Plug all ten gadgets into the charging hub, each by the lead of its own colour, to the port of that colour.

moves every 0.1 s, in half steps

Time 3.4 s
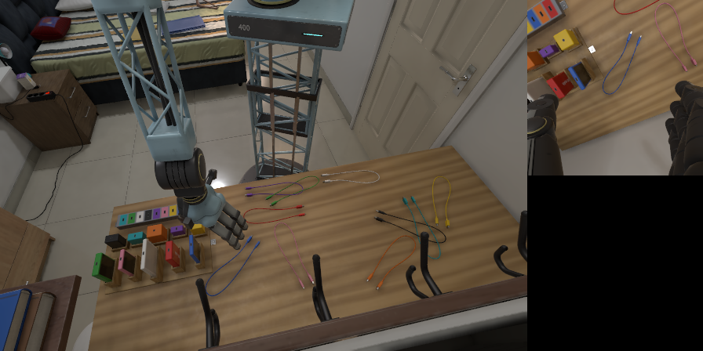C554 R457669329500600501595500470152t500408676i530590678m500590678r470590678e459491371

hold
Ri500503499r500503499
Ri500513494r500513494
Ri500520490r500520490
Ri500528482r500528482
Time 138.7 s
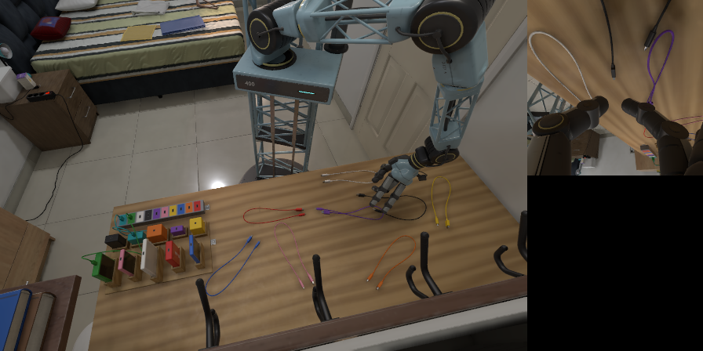C554 R610726398452587510474497403017t500479676i530624657m500519678r470625657e594560389

R485584509504488528500e547614512
R486582508504488525500
R489568506502490516500
R495552504501494507500
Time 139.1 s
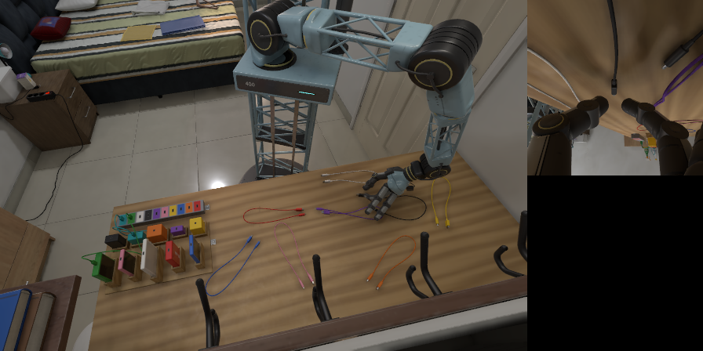C554 R607743400436577508483496402017t500479676i530624657m500519678r470625657e603583392

R500538503500498503500
R498528501
R499514498
R499506498
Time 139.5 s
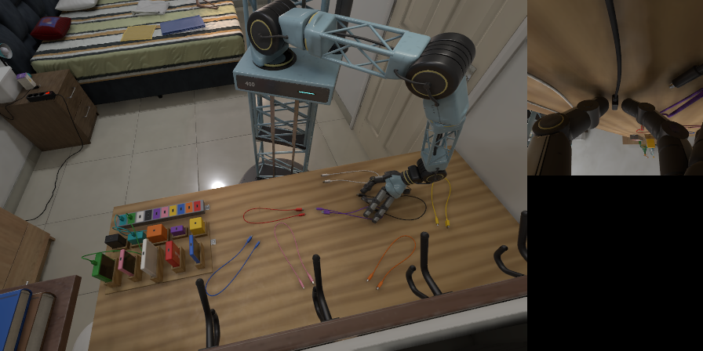C554 R606748400435576508484496401017t500479676i530624657m500519678r470625657e604589393

hold
Rt500499500
Rt500502500m500498500
Rt500505500m500495500
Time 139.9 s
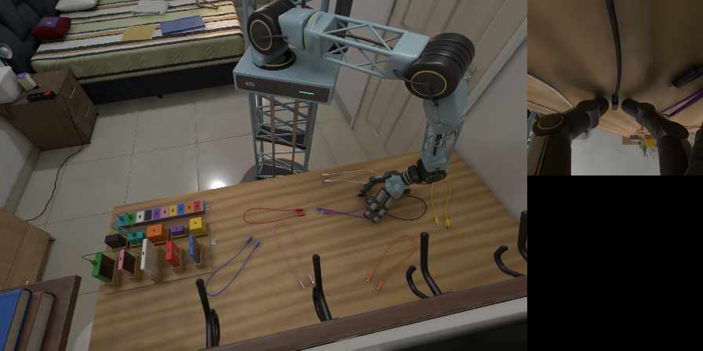C554 R606748400435576508484497401016t500479676i530624657m500519678r470625657e604590393

Rt500504500
Rt500505500m500495500
Rt500505500m500495500
Rt500505500m500495500
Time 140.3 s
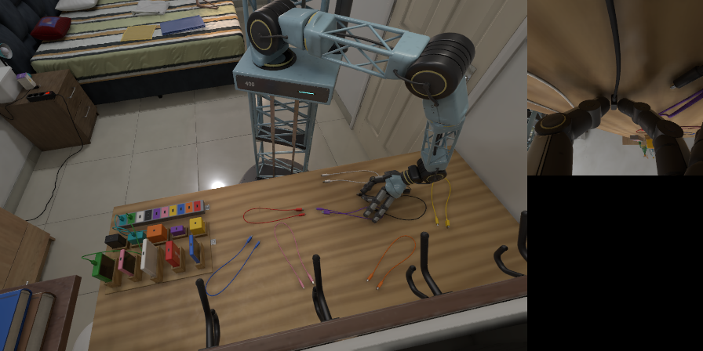C554 R607748401435576508484497401008t500481676i530624657m500513678r470625657e604589393

Rt500506500m500495500
Rt500507500m500498500
Rt500509496i500499501m500488495r500498501
Rt500521489i500496504m500471483r500494505
Rt500531482i500493506m500456469r500493506
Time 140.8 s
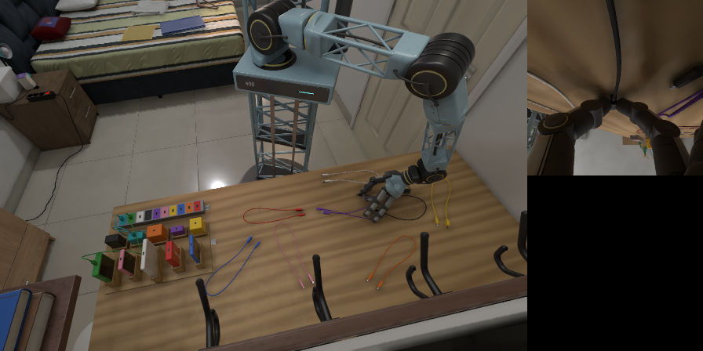C554 R607748400435576508484497401003t500483676i530624658m500510678r470622659e604590393

Rt500532482i500492507m500455468r500492506
Ri500492506r500492506
Ri500492506r500492506
Ri500492506r500492505
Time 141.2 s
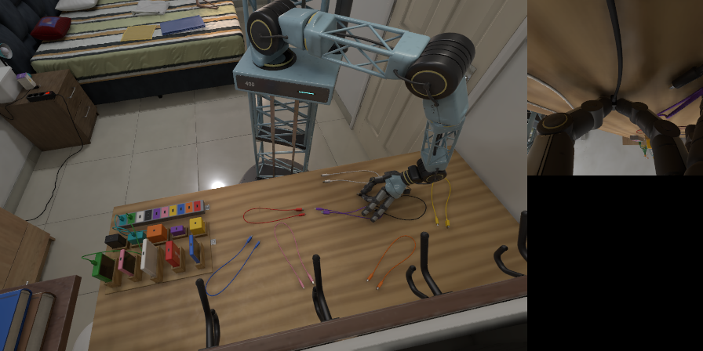C554 R607748400435576508484496401002t500484675i530616664m500509677r470613666e604589393

Ri500492506r500492505
Rr500492505
Rr500492505
Ri500509492r500512492
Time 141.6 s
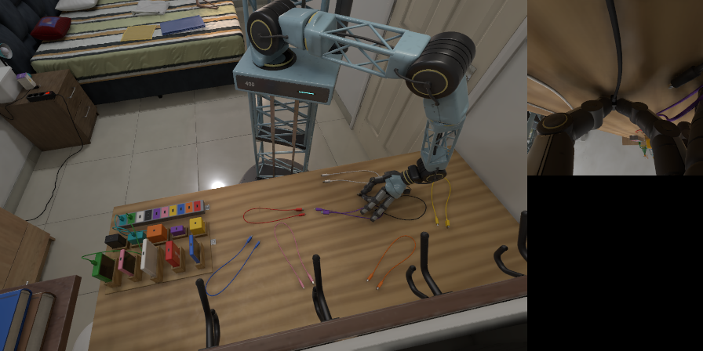C554 R607748400435576507484495401002t500485675i530614666m500509677r470604672e605589394

Ri500515487r500518487
Ri500516486r500518487
Ri500506494r500513489
hold
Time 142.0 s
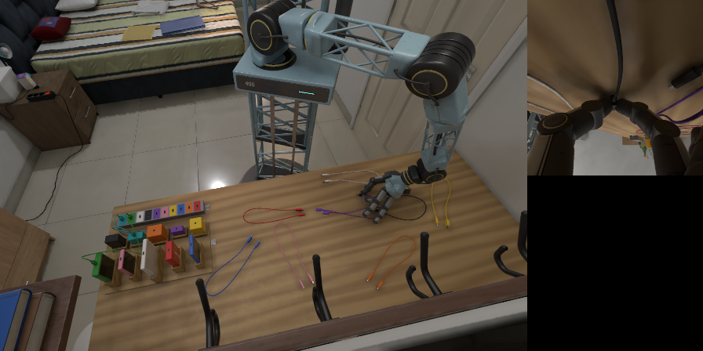C554 R607748400435576508484496401001t500485675i530628654m500510677r470621659e605589393

Ri500497503
hold
hold
hold
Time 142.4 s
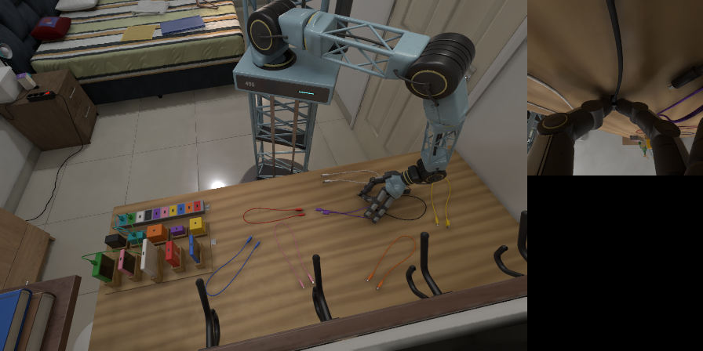C554 R607748400435576508484496401001t500485675i530624657m500510677r470626655e604589393

hold
R501482502
R504458502
R515428503497500500500e495438504
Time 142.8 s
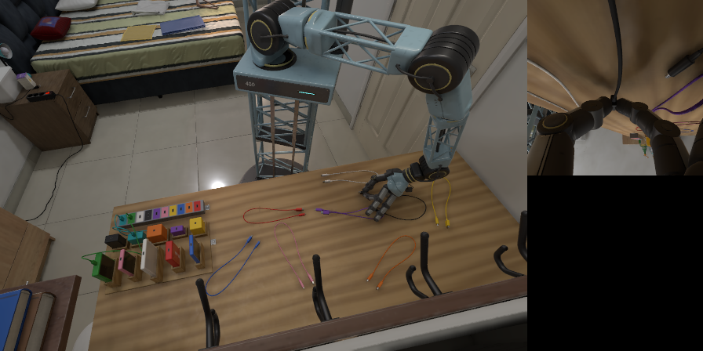C554 R607742400435576507484496401001t500485675i530625657m500510677r470626655e604585393

R526408505496500498500e495422509
R541394507494500499500e496414518
R549386508494500499500
R550382509
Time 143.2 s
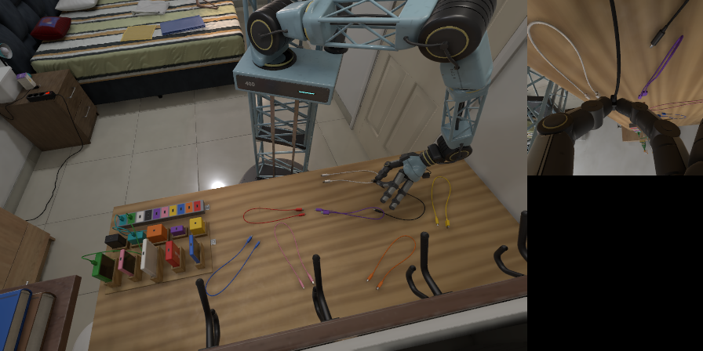C554 R617719402437578504484492402001t500485675i530625657m500510677r470626655e603567397

R547380509
R541378507500498500500e481420517
R531376507e474420515
R522374506e471420518
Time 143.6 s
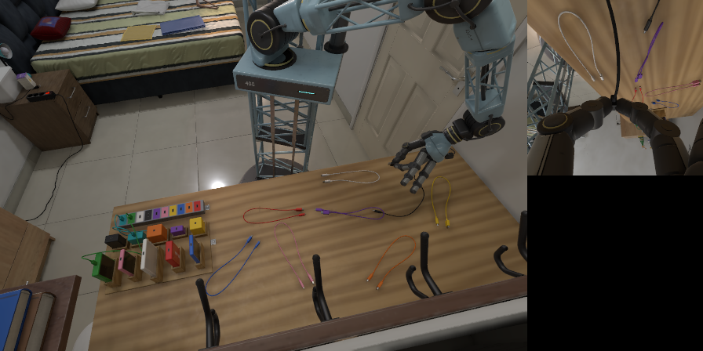C554 R625693403438578503485492402001t500485675i530625657m500510677r470626655e599548402

R516372505e466420519
R511372504
R507372502503500500500
R504370505
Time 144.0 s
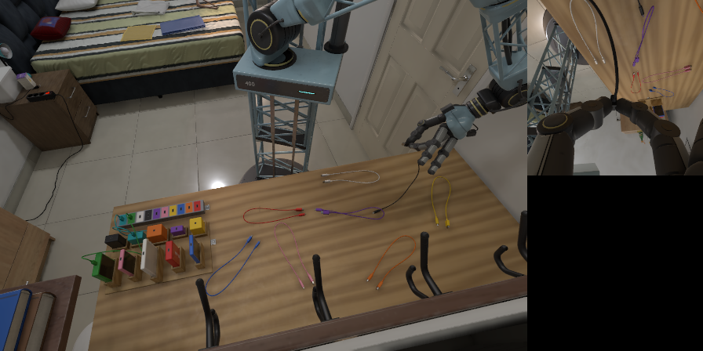C554 R628665404438579503485492401001t500485675i530625657m500510677r470626655e590529407

R502370503503500500500e452428522
R500372503503500500500e447432520
R497372502504500499500e447434523
R495370504504500499500e447436526
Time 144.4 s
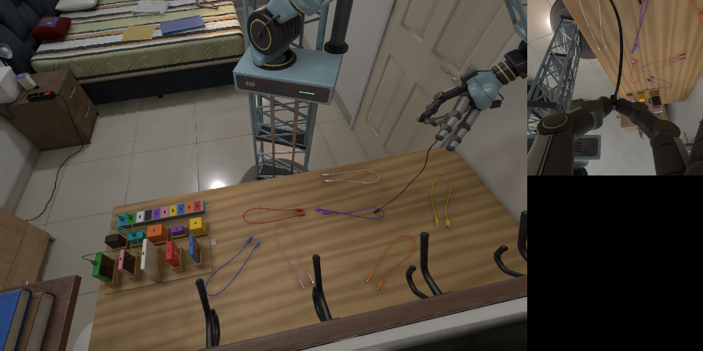C554 R628637405440580505485494401001t500485675i530625657m500510677r470626655e579513412

R492370503504502499500
R480374503506502498500
R471386502507500499500
R476428501506500501500
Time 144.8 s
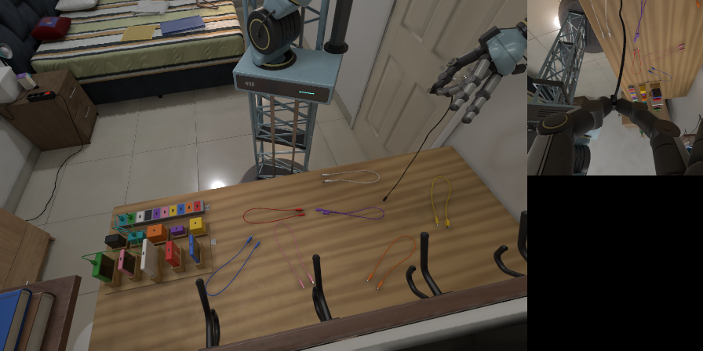C554 R623611406442581508485498401001t500485675i530625657m500510677r470626655e566499419

hold
hold
hold
hold
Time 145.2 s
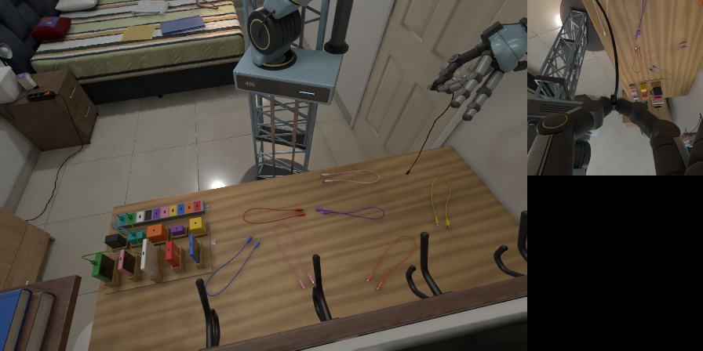C554 R623611406441580509484499401001t500485675i530625657m500510677r470626655e564498419

R498498501
R500498500
hold
hold
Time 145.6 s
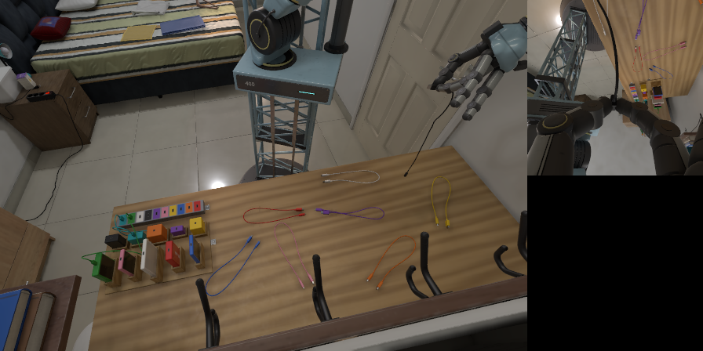C554 R623610406441580509484499401001t500485675i530625657m500510677r470626655e564498419

hold
R460462501503500498500
R418432502508500494500
R386438507513502490500
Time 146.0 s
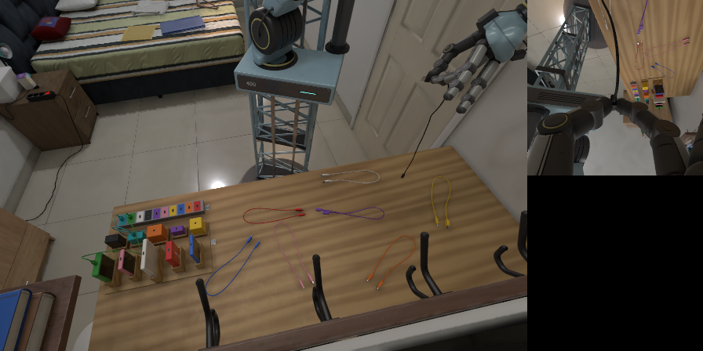C554 R613602406443582512484503401001t500485675i530625657m500510677r470626655e555491423

R372468508515502491500
R373496502521502491500
R380520499524504492500
R378530499526506488500
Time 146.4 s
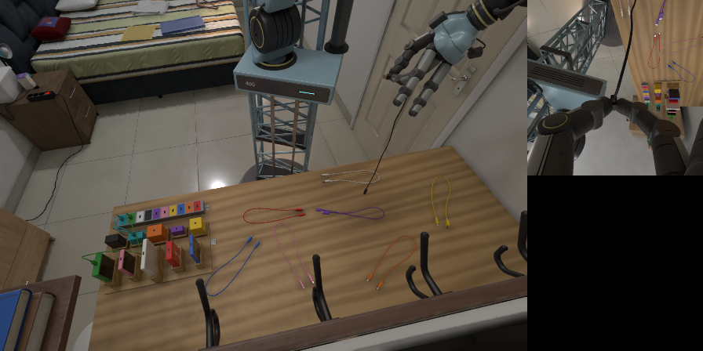C554 R585602406450583526483520404001t500485675i530625657m500510677r470626655e535481432

R373534500527508486500
R376538500527512486500
R382540498526514488500
R381540496522516486500
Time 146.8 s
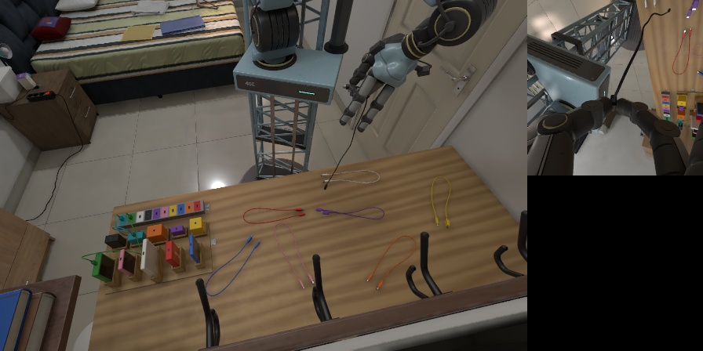C554 R559611407463580547478541412001t500485675i530625657m500510677r470626655e523478434

R378540499521520484500
R378540499518522484500
R380542495513522485500
R380544492509524483500
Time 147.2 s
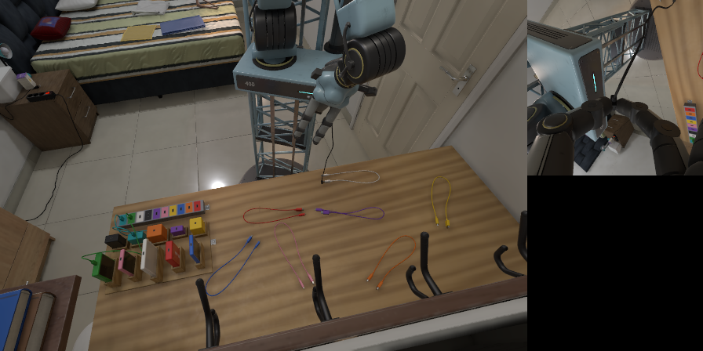C554 R533620406483577562470555422001t500485675i530625657m500510677r470626655e513478432

R380544495505528481500
R382544495503530480500
R387544494498530481500e434510477
R393544492494530479500
